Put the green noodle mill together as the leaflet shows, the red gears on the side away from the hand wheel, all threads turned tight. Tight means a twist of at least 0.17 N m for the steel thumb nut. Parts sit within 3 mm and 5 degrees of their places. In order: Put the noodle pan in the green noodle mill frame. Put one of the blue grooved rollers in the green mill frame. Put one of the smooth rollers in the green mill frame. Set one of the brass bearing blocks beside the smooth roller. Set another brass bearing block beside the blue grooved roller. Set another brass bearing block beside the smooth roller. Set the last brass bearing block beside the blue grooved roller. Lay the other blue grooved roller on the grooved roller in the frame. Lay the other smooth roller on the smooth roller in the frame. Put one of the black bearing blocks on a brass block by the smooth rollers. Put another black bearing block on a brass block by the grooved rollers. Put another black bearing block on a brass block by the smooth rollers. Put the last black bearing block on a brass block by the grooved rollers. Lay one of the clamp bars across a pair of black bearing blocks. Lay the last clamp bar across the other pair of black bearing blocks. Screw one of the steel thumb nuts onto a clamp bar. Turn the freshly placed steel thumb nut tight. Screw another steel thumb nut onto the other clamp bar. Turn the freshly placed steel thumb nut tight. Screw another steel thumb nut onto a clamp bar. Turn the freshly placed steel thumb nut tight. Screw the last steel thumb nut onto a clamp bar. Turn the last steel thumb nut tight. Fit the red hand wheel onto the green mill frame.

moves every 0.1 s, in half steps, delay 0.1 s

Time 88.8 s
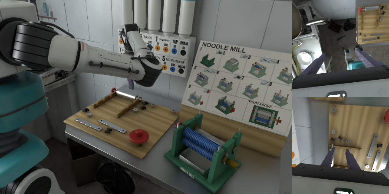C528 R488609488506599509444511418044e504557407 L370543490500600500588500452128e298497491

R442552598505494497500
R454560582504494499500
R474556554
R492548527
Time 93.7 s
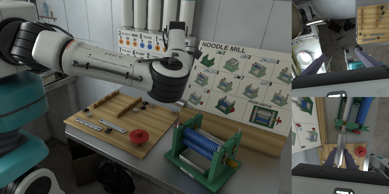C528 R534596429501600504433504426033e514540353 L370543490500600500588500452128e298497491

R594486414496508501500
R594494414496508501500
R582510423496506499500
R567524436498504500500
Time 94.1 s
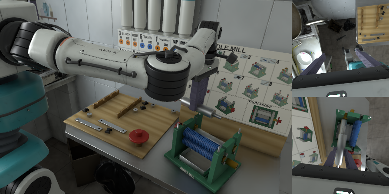C528 R553594412500600502429501429033e513536348 L370543490500600500588500452128e298497491

R543534460498504500500
R520536482
R505526495
R500514500
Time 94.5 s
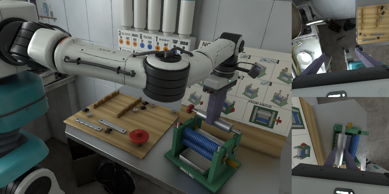C528 R563601402500600500427500431033e513536346 L370543490500600500588500452128e298497491

hold
hold
hold
hold
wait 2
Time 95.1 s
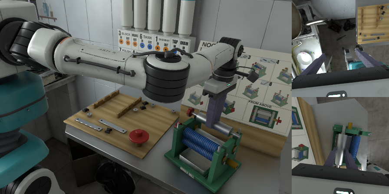C528 R563603402500600500427500431033e513536346 L370543490500600500588500452128e298497491

hold
R500504500
R500514500
R500524500
R500528500
R500530500
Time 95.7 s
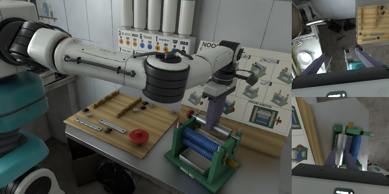C528 R563607402500600500427500432033e513537346 L370543490500600500588500452128e298497491

R500528500
R500516500
hold
hold
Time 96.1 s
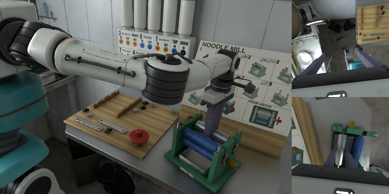C528 R563612402500600500427500431033e513538347 L370543490500600500588500452128e298497491

hold
R500504500500500500511
hold
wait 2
R500502500
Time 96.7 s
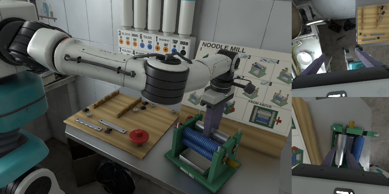C528 R563613402500600500427500431044e513538347 L370543490500600500588500452128e298497491

hold
hold
hold
R500484500
R500464500
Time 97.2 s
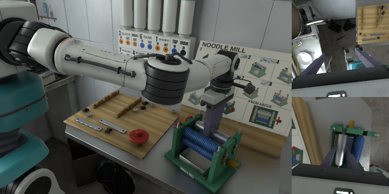C528 R563613402500600500427500431044e513538347 L370543490500600500588500452128e298497491

R497438504
R492420509
R481424525500504500500
R466444546500506500497
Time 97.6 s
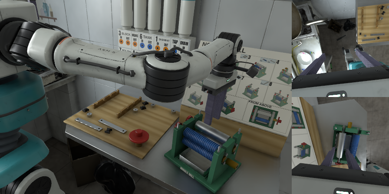C528 R562598403500600500427501432044e513536346 L370543490500600500588500452128e298497491

R446476572498508502500
R430504591500510502500e511522545
R424524600500512500500e511526555
R423534602500512500500
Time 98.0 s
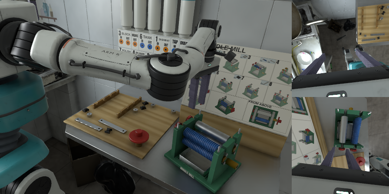C528 R547595423500600500421500438041e515541357 L370543490500600500588500452128e298498491

R424538600500512500500
R422540600502512502497
R422540600502512502500
R424540600500512500500
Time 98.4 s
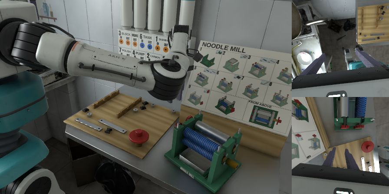C528 R532603443500600500417500445038e515547369 L370543490500600500588500452128e298498491

R426540601500512498500
R424540600502512500500
R424546598502512500500
R429552593502512500500
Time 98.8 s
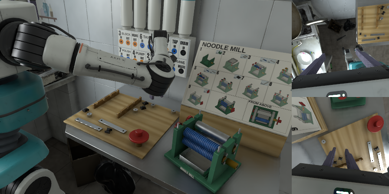C528 R512614468500600499411500454038e509557395 L370543490500600500588500452128e298498491

R438564581500510500500
R452570563500506498500
R472562537502504498500
R488550516
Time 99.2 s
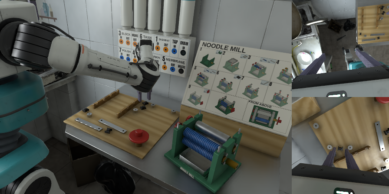C528 R502626482500600499409500459038e502562407 L370543490500600500588500452128e298498491

R497532504
R500518500
hold
hold
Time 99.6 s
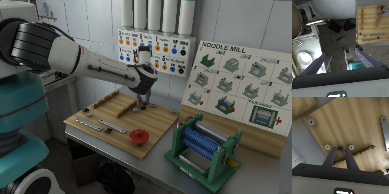C528 R501633483500600500409500460038e499564408 L370543490500600500588500452128e298498491

hold
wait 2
R502512500
R502520500500502500500
R500520500
